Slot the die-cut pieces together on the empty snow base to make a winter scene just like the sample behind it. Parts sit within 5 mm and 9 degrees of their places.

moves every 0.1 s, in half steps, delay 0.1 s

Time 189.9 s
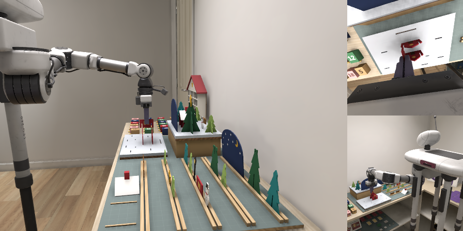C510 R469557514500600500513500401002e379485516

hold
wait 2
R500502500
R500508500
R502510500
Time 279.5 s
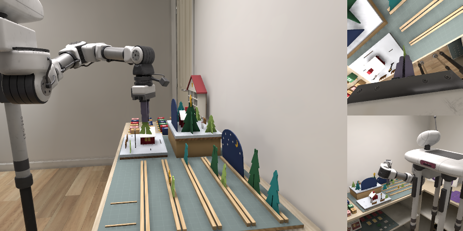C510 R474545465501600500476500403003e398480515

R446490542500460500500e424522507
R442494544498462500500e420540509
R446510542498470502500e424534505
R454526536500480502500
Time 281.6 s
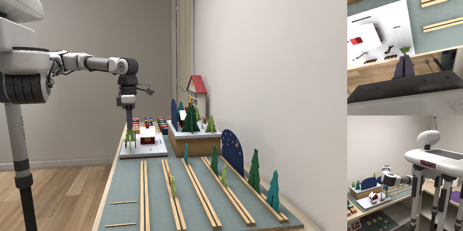C510 R457554478500600500514500401003e375488516

R500510500
R500512500
R500512500
R500512498
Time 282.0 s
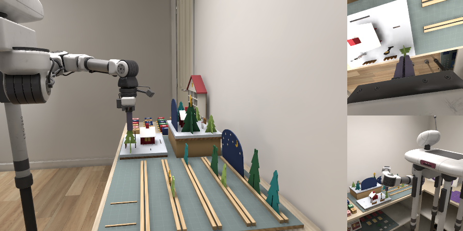C510 R457556478500600500514500401003e375489517

R500512498
R500512500
R500512500
R500512500
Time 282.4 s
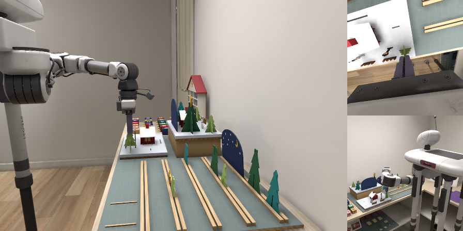C510 R457558478500600500513500401003e376490517

R500512500
R500512500
R502512500
R502512500
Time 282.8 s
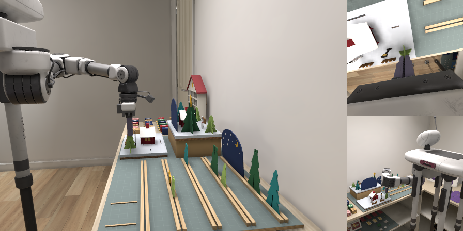C510 R457561478500600500514500401003e376491517

R500512500
R500512500
R500512500
R500512502
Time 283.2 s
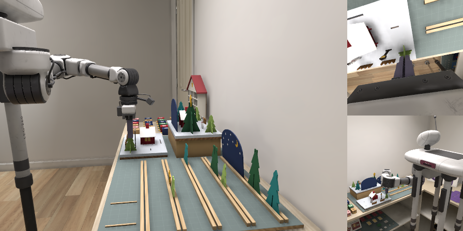C510 R457564478500600500514500401003e376492518

R500508500
R500508500
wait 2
R500500500
hold
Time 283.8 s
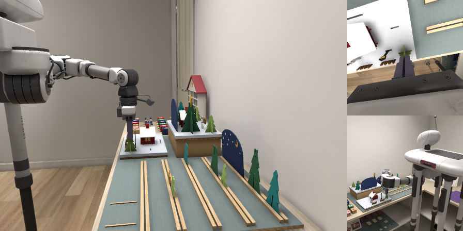C510 R457564478500600500514500401003e376492518

R500502500500500500500
hold
hold
hold
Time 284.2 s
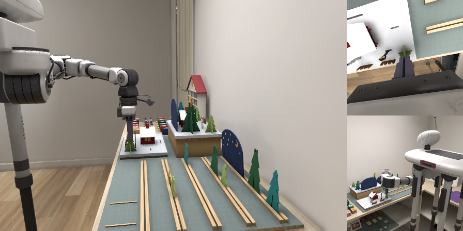C510 R457564478500600500514500401003e376492518

R500500502
R500500502500500500521
hold
hold
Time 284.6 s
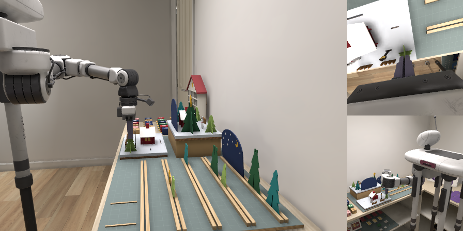C510 R457564478500600500514500401003e376492518

hold
hold
hold
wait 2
R500482500
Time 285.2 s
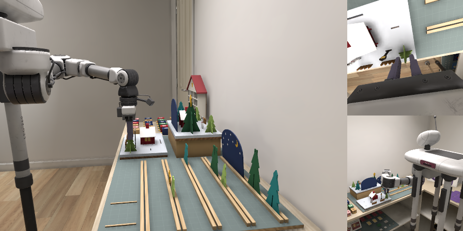C510 R457564478500600500514500401024e376492518

R502464498
R506448488500504500500
R514444472500510500500
R528456446500522500500
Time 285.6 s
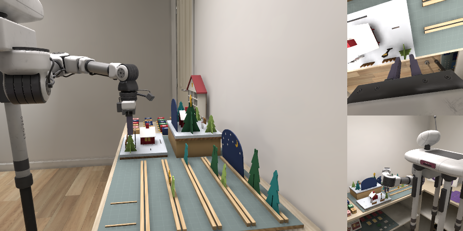C510 R457558477501600500513500401024e376489517

R539472428500532502500
R541486422500538502500
R539494426500540500500
R533500432498540500500
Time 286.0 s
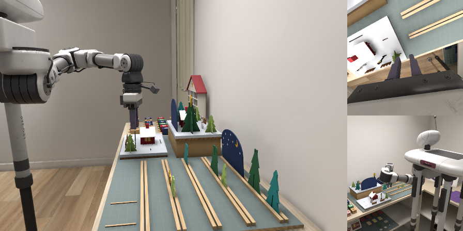C510 R463551466500600501496501400024e391485517

R533502436498540500500
R532504440500540500500
R532502442500540498500
R530502444500540500500
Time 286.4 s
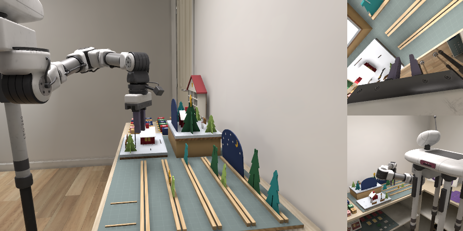C510 R470551452500600500468500405024e408485516

R530502444498540500500
R530502444500540500500
R530502446500540500500
R528502444500540500500
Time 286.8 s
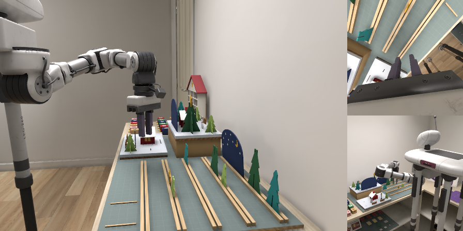C510 R476552441500600500443500418024e423486512

R530502444498540500500
R530502442498540498500
R532502442500540498500
R531502438500540500500
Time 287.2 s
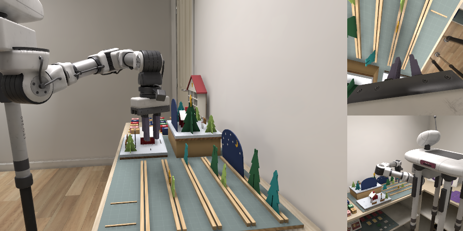C510 R482552429500600500422500438024e437488505

R533504436500540500500
R537506430500540500500
R539508426500540500500
R541518420500536500500
